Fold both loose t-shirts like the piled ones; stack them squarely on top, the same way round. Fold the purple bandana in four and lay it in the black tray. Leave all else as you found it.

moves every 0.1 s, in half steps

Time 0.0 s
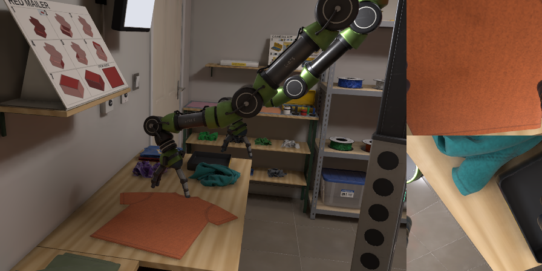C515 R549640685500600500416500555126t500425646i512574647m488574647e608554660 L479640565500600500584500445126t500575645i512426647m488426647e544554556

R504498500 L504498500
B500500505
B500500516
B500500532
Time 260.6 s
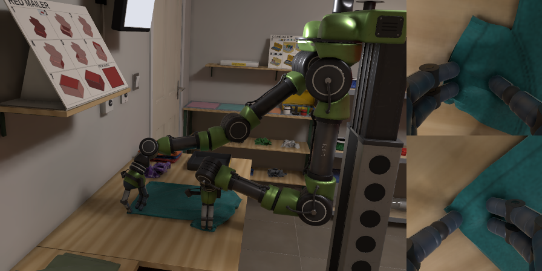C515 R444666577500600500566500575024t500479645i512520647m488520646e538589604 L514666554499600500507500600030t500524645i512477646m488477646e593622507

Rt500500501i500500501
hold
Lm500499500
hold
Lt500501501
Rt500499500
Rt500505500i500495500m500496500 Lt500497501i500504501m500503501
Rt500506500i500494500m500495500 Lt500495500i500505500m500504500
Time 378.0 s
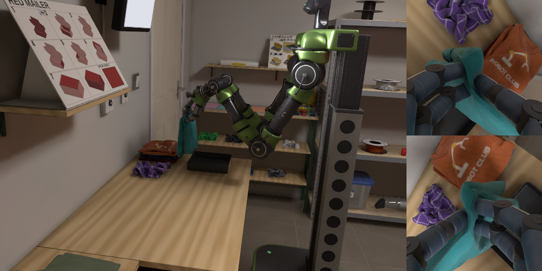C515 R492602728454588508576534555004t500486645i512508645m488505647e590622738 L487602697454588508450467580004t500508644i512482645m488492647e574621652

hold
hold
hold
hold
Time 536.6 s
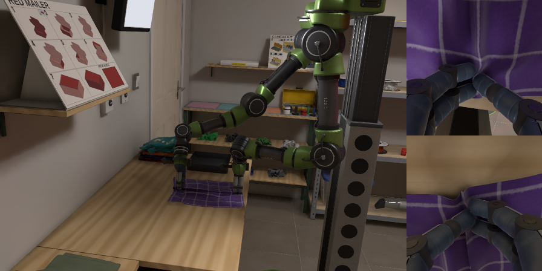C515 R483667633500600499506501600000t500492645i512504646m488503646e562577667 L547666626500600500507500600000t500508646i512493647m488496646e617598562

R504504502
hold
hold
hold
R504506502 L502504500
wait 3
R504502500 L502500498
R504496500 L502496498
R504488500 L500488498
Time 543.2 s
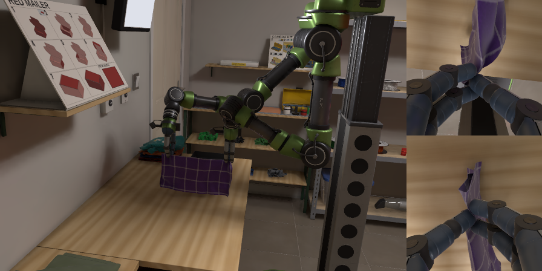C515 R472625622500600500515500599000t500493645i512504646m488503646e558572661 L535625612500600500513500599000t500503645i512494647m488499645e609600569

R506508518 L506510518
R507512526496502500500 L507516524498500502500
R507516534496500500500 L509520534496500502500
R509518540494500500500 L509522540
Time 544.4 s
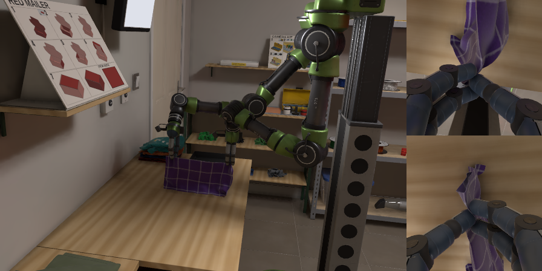C515 R474633639499599490515510598000t500493645i512504646m488503646e564579672 L537634630498599490513510599000t500503645i512494647m488499645e604600570

R509522544492500500500 L511522544494500502500
R509524544494500502500 L509524544494500502500
R509526544494500502500 L509526542494500500500
R511526542494500502500 L509526542494500502500
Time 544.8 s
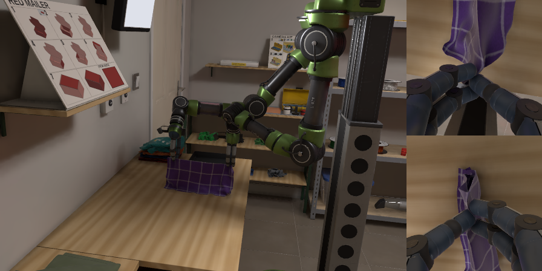C515 R476637646498599486515514598000t500493645i512504646m488503646e566580676 L538638637498599486513514598000t500503645i512494647m488499645e602600572

R509524538 L509524538494500502500
R509522534494500500500 L507522534
R507518526 L507518526496502500500
R505514520 L505514520
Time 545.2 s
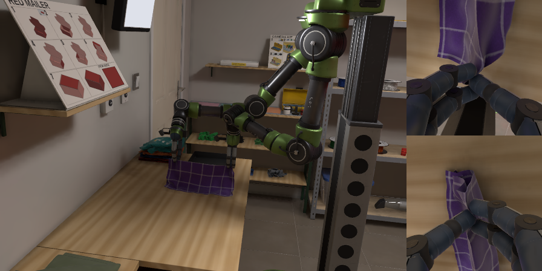C515 R476641652498599483515517597000t500493645i512504646m488503646e567581678 L539642642497599483514517598000t500503645i512494647m488499645e600600574

L504508512
hold
hold
hold
R502500504 L504500504
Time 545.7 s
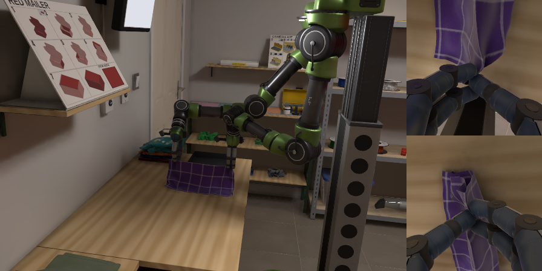C515 R477642653498599483515517597000t500493645i512504646m488503646e567581679 L539642643497599483514517598000t500503645i512494647m488499645e599599575

R504502506498500502500 L504502508502498500500
R504504512 L506502516
R506506516498498502500 L505504522504496500500
R505508520498498502500 L507506530504496502500
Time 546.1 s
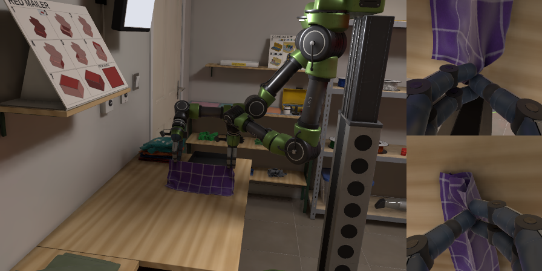C515 R477643655497598482515518597000t500493645i512504646m488503646e567582680 L540643646498599484513516598000t500503645i512494647m488499645e599599576

R507510522498498502500 L509508534504494502500
R507510524498498502500 L509510536504494500500
R507510526498496502500 L509510536506496500500
R507512526498496502500 L509512536506496500500
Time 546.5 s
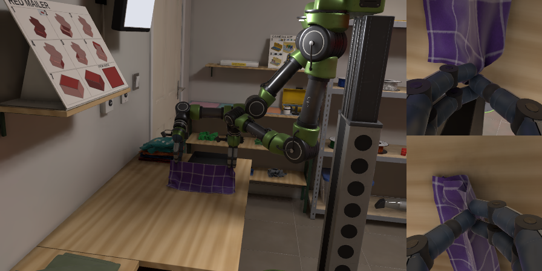C515 R478644658497598481513519597000t500493645i512504646m488503646e568582682 L541645651498599486510514598000t500503645i512494647m488499645e598599577

R507514524498496502500 L509512536506496500500
R509514524498496502500 L509514536506494500500
R509514524 L509514534
R509514526498496502500 L509514536506494500500
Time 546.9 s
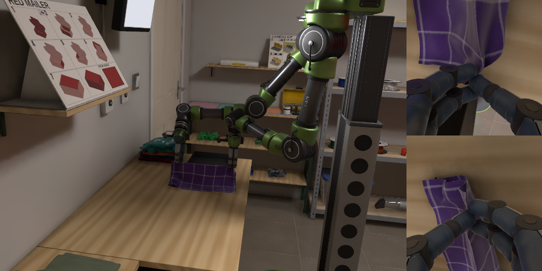C515 R479647662496598480511521597000t500493645i512504646m488503646e568582683 L542647657498599489507511599000t500503645i512494647m488499645e597599579

R507514524 L511514536504494500500
R507516524498496502500 L511514536506494500500
R507516524 L509516534506494500500
R509518522500496500500 L509516534506494500500
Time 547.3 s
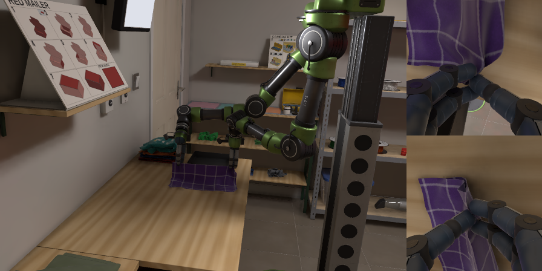C515 R480650666496598478509522597000t500493645i512504646m488503646e568582685 L543650663499600492504508600000t500503645i512494647m488499645e596599581

R509518522500496500500 L509518534506494500500
R509518522500496500500 L509518532
R509518522498496502500 L509520532504496500500
R509522520498496502500 L509520532504496500500
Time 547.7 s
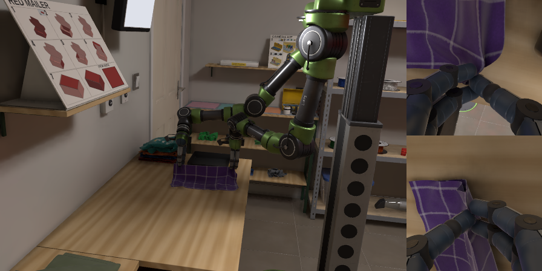C515 R481653670496597478507522597000t500493645i512504646m488503646e567582687 L545653669499600494501506600000t500503645i512494647m488499645e595598583

R509522520500496502500 L509522530504494500500
R509524520500496502500 L507524528
R507524520 L507526528502496500500
R508526518500496500500 L505530526500496500500
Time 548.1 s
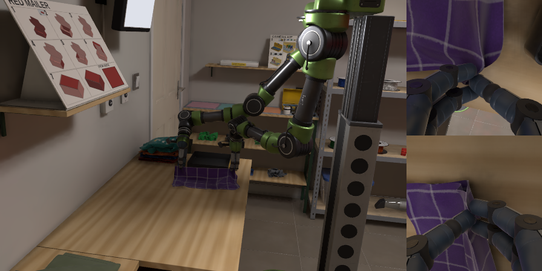C515 R482657673496597477505523597000t500493645i512504646m488503646e567581689 L546657673499600495499505600000t500503645i512494647m488499645e594598586

R506526516502496500500 L505530522500496500500
R506526514502496500500 L505530520500496502500
R504524512 L506526516
R504518510500498502500 L504522512502498502500
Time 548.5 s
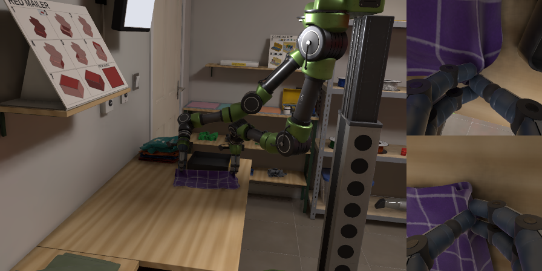C515 R483662676496597478503522597000t500493645i512504646m488503646e564579690 L546662677499600494497506600000t500503645i512494647m488499645e593597589

R502512506500498502500 L504516508502498500500
hold
R502502500 L502504502
hold
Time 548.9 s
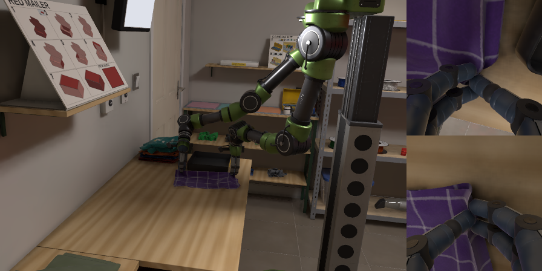C515 R482663677496597478502523597000t500493645i512504646m488503646e563578691 L546663678499600495496505600000t500503645i512494647m488499645e592597589

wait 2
L502498498
Re502512500 L502496498e500510502
Re508530498 Le500522500
Re514546496 Le500534500
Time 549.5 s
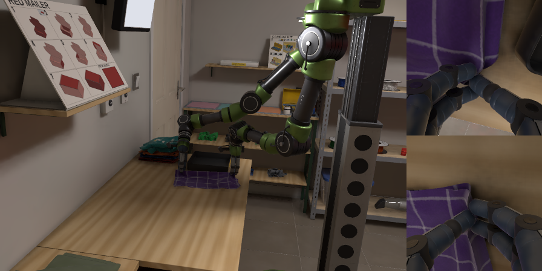C515 R482663677496597478502522597000t500493645i512504646m488503646e564579691 L546663678499600495496505600000t500503645i512494647m488499645e592598589

Re516554496 Le500542500
Re514556496 Le500544502
Re512550498 L502500498e498540502
Re506538498 Le498532502
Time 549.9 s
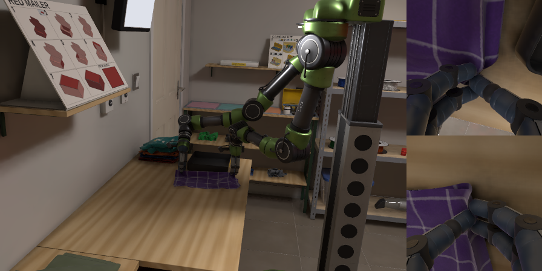C515 R483663677496597478502522597000t500493645i512504646m488503646e567588690 L546663678499600495496505600000t500503645i512494647m488499645e593605589

R502498498
hold
hold
hold
hold
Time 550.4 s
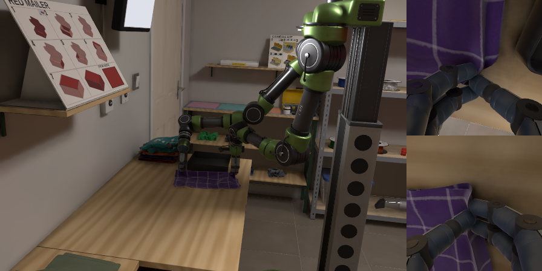C515 R483663677496597478502522597000t500493645i512504646m488503646e568591690 L546663678499600495496505600000t500503645i512494647m488499645e593607589

L500500498
R500498496 L500500496 B500499500
R500498492 L500500492 B500497500
R500498488 L500500488 B500495500
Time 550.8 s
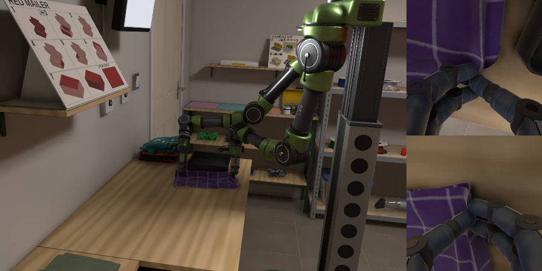C515 R483663677496597478502522597000t500493645i512504646m488503646e568591690 L546663678499600495496505600000t500503645i512494647m488499645e593607589

R500498486 L500500486 B500494500
R500498484 L500500484 B500493500
R501498480 L499498480 B501492500
R499500476 L499498476 B501491500
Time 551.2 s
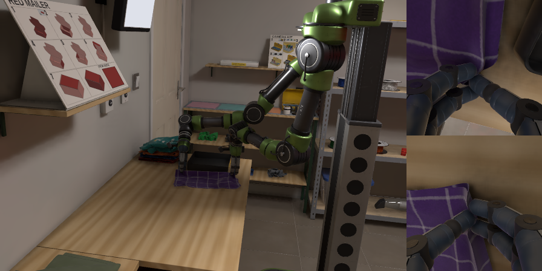C515 R483663677496597478502522597000t500493645i512504646m488503646e568591692 L546663678499600495496505600000t500503645i512494647m488499645e594608590

R497500472 L497498474 B500490500
R497500470 L497500470 B500489500
R499498468 L499498468 B500488500
R499498466 L497498466 B501487500
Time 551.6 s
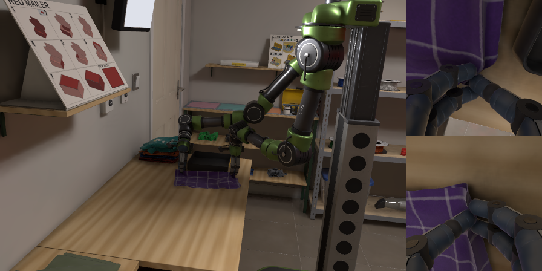C515 R483663677496597478502522597000t500493645i512504646m488503646e568591695 L546663679499600495496505600000t500503645i512494647m488499645e596608592

R497498462 L497500462 B501486500
R495498460 L497500460 B501486500
R495498458 L495500458 B500485501
R497498456 L497498456 B500484501
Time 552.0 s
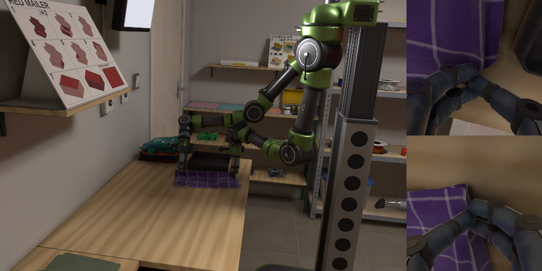C515 R482663677496597478502522597000t500493645i512504646m488503646e569591699 L546663679499600495496505600000t500503645i512494647m488499645e599609594

R497498456 L497498456 B500483500
R497498456 L495500456 B501483500
R495498454 L495500456498500500500 B501483500
R495498454 L493500454 B501483500
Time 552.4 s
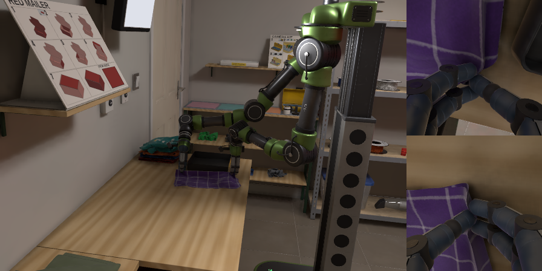C515 R483663678496597478501522597000t500493645i512504646m488503646e569591703 L546663679499600495496505600000t500503645i512494647m488499645e602609597

R493498452 L495500452 B501483500
R495498452 L497500452 B501483500
R495498454 L497498454 B500483500
R497498454 L497498454 B500484500
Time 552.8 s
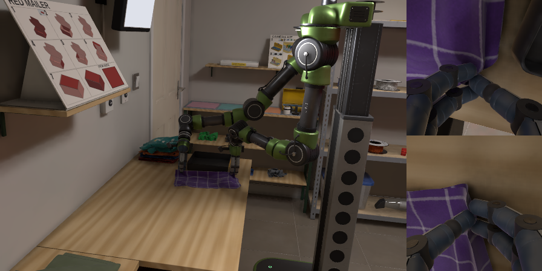C515 R483663677496597478501522597000t500493645i512504646m488503646e569590707 L546663679499600495496505600000t500503645i512494647m488499645e606610600

R497498456 L495498454 B500484500
R495498454 L495500456 B501484500
R495498456 L495500456 B501484501
R495498458 L495500460 B501485501
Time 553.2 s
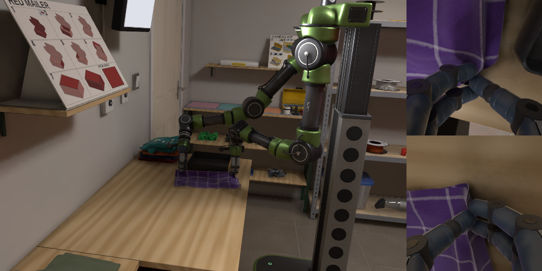C515 R483663677496597478501522597000t500493645i512504646m488503646e568589711 L546663679499600495496505600000t500503645i512494647m488499645e610610604

R497498460 L497500460 B500486500
R497496462 L497500462 B500487500
R499498464 L497498464 B500487500
R499498466 L499498466 B501488500
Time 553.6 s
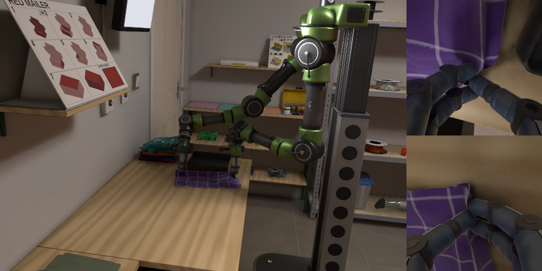C515 R483663677496597478501522597000t500493645i512504646m488503646e568588714 L546663678499600495496505600000t500503645i512494647m488499645e614609608

R499500472 L499500470 B501490500
R497498474 L499500474 B501491500
R497498476 L497500476 B500491500
R499496478 L499498478 B500493500
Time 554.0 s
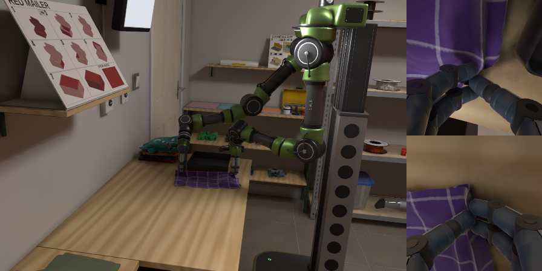C515 R482663677496597478501522597000t500493645i512504646m488503646e567586717 L546663678499600495496505600000t500503645i512494647m488499645e616609611

R500498482 L500498482 B500494500
R502498484 L500498484 B500495500
R500500488 L500500488 B500496500
hold
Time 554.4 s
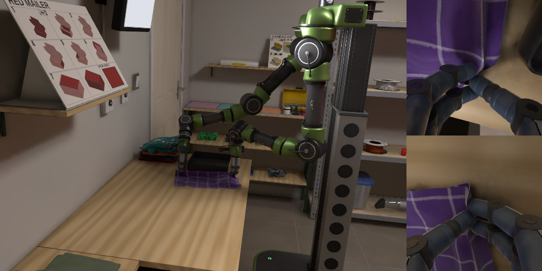C515 R483663676496597478501522597000t500493645i512504646m488503646e567586718 L546663678499600495496505600000t500503645i512494647m488499645e618609612

R500498496
hold
hold
hold
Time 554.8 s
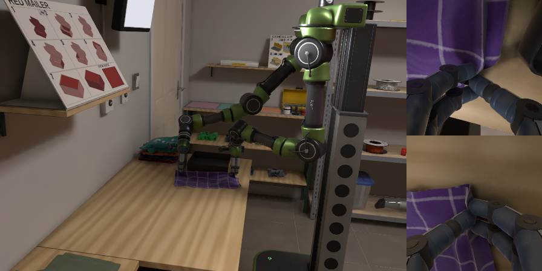C515 R482663676496597478501522597000t500493645i512504646m488503646e566585717 L546663677499600495496505600000t500503645i512494647m488499645e618609612

hold
R502494500498500500500 L502496500496500500500
R502490500494500500500 L502492500494500502500
R502484498490500502500 L500486498488502502500
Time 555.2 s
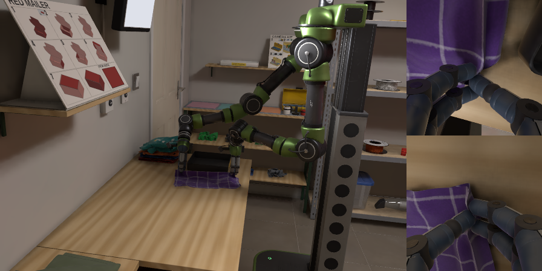C515 R482662676496597476501524597000t500493645i512504646m488503646e566585718 L546663677499600493496507600000t500503645i512494647m488499645e618609613

R502480496488500502500 L500480496482502504500
R500476492484500504500 L500476494478502503500
R500474490482500504500 L500472490474502503500
R500474488480500503500 L500472488472502503500
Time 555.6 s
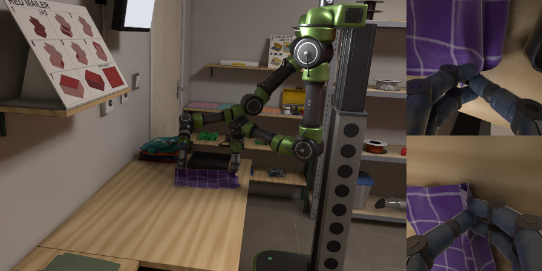C515 R482659674495595468501532595000t500493645i512504646m488503646e568587719 L546659676497598481497519598000t500504645i512494647m488499645e615609614

R498474486480498503500 L498472486470502503500
R498476482480498503500 L500476484470502503500
R499476478480498503500 L499476480470500505500
R499478474482498504500 L499478478470500505500
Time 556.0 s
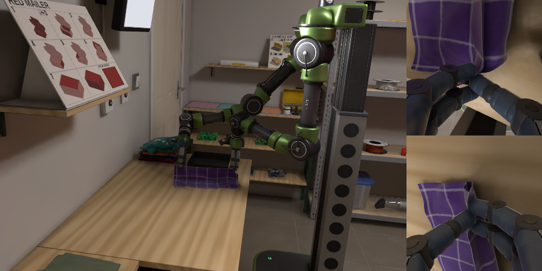C515 R482655671493591458499542591000t500493645i512504646m488503646e568587720 L545655672495594466497534594000t500504645i512494647m488499645e612610617

R499478472482500504500 L499480474470500505500
R499482470484498504500 L499482474472500503500
R499484472484498504500 L499484474474500503500
R499488476 L499488480480500503500
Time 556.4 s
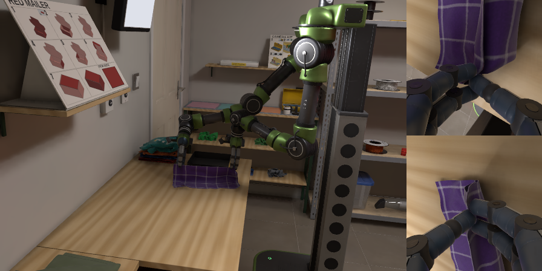C515 R481652666492586450498550587000t500493645i512504646m488503646e567586719 L545653668493587452496548588000t500504645i512494647m488499645e610610619

R500492482492500502500 L498492484486500504500
R502494488494500502500 L500496490492500502500
hold
hold
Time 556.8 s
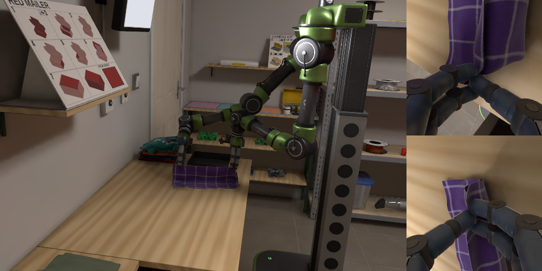C515 R481652664492585448497552585000t500493645i512504646m488503646e566586719 L544652666492585448496552585000t500503645i512494647m488499645e609610619

L502498500498500500500
hold
hold
R502494500502500498500 L502494498502500500500
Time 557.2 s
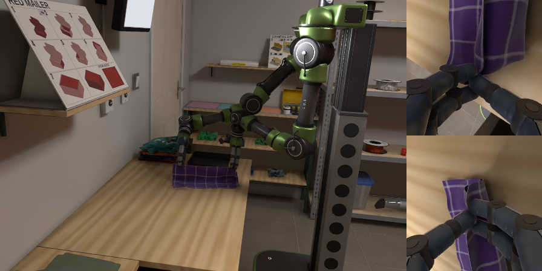C515 R481652664492585447497553585000t500493645i512504646m488503646e566586719 L544652666492585447496552585000t500503645i512494647m488499645e609610619

R502488500504502498500 L502488496504500500500
R502480500508502496500 L504480492508502498500
R504474500512504496500 L504474490512504496500
R506466500516506494500 L504466488516504496500
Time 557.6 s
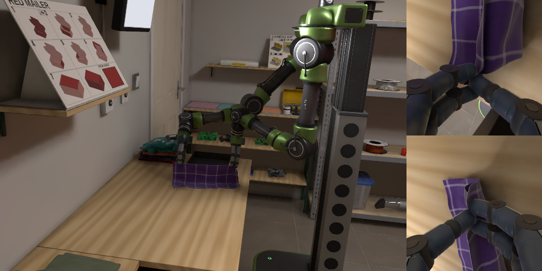C515 R481649665493587451499549587000t500493645i512504646m488503646e568587718 L545649665492587452497548587000t500503645i512494647m488499645e610610618

R506460498518506494500 L506462486518504494500
R506456498520506493500 L506458484520504495500
R508456498522506493500 L506456482520504495500
R506454498522506495500 L506456482522506495500
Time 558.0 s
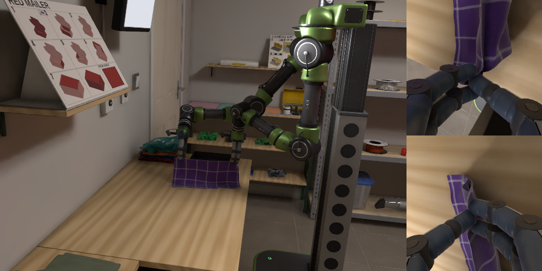C515 R482643665495592462504539592000t500493645i512504646m488503646e570589717 L545643663494592462501538592000t500503645i512494647m488499645e612610616

R506454498524506495500 L507456480522506495500t500480488
R508454496524506497500 L509456480524506495500
R508454496526508497500 L509456480524506497500
R508456496526508499500 L509458480524506499500
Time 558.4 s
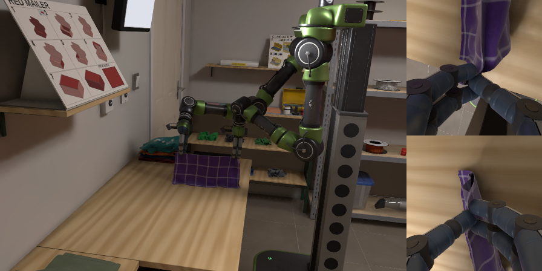C515 R483636664495597474508526596000t500493645i512504646m488503646e571589714 L546636660495597474505526596000t500503645i512494647m488499645e615609614

R510454496526508499500 L509458480526506499500
R510454496528506501500 L511458480526508501500
R512454496528506501500 L511458480528508501500
R510458496526504503500 L511462480526508501500
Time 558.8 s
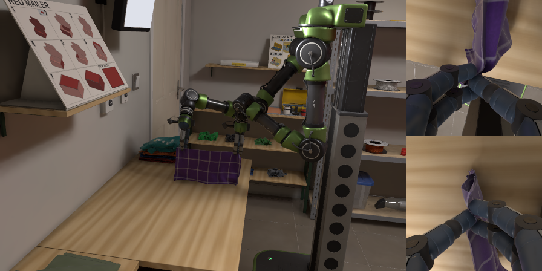C515 R484629664495599489511511599000t500493645i512504646m488503646e572589711 L547630657494599489509511599000t500503644i512494647m488499645e620609613

R510462496524504503500 L508466482524506501500
R508470496520504503500 L508472486518506502500
R508476498516504500500 L506478490514504502500
hold
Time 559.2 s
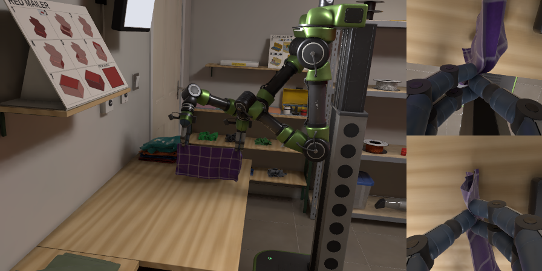C515 R485625664494600500513501599000t500493645i512504646m488503646e571588708 L548626655493600500512501599000t500503644i512494647m488499645e623609613

hold
hold
hold
L502498500
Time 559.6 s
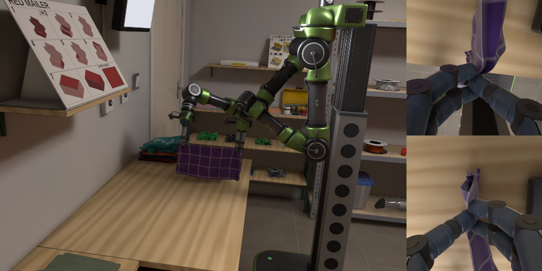C515 R485624664494600501514500599000t500493645i512504646m488503646e571587707 L548625655493600501512500599000t500503644i512494647m488499645e623609614

hold
hold
hold
hold
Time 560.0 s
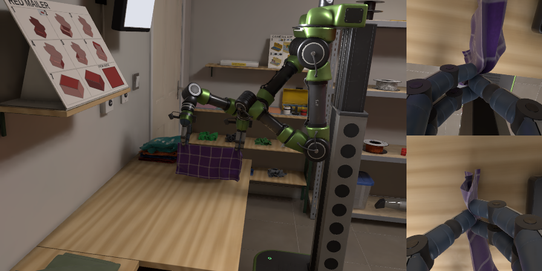C515 R485624664494600501514500599000t500493645i512504646m488503646e571587707 L548625655493600501512500599000t500503644i512494647m488499645e623609614

hold
hold
hold
hold
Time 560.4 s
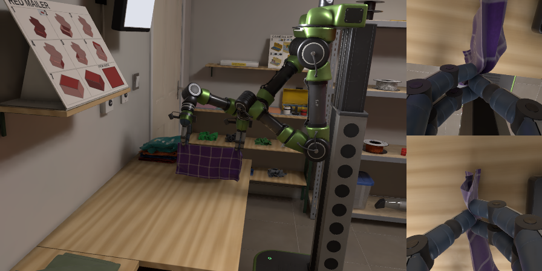C515 R485624664494600501514500599000t500493645i512504646m488503646e571587707 L548625655493600501512500599000t500503644i512494647m488499645e623609614

hold
hold
hold
hold
hold
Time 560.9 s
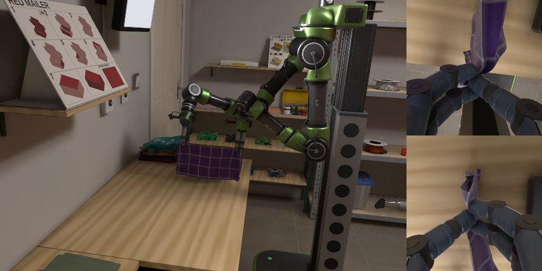C515 R485625664494600501514500599000t500493645i512504646m488503646e571587707 L548625655493600501512500599000t500503644i512494647m488499645e623609614

L502502502
R500496502 L502508502500500498500
R500494502 L500514502500500496500
R498492502 L496518502500500494500
